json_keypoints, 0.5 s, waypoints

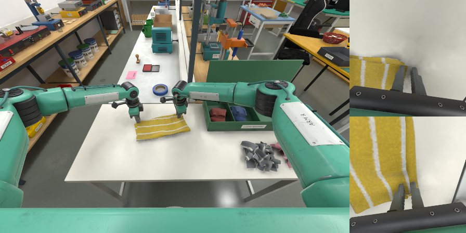R 682 -23 16, 10 3 -99, 96 28 10, 14. L 645 218 14, -5 -1 -100, 99 16 -5, 15. Base. Head 0 49. Camera 135 1 629, 66 0 -75, 0 -100 0
{"right": {"points": [670.2, -26.8, 135.4, 665.7, -27.8, 14.3, 698.0, -18.5, 17.7]}, "left": {"points": [651.5, 219.3, 134.0, 662.3, 220.6, 13.2, 628.2, 215.2, 15.0]}, "base": [0.0, 0.0, 0.000], "head": [-0.001, 0.849]}

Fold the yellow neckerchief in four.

{"right": {"points": [663.5, -29.7, 133.5, 663.7, -28.6, 12.8, 687.6, -21.7, 15.5]}, "left": {"points": [644.3, 218.7, 133.2, 648.4, 218.8, 12.8, 628.7, 215.6, 13.8]}, "base": [0.0, -0.1, 0.000]}
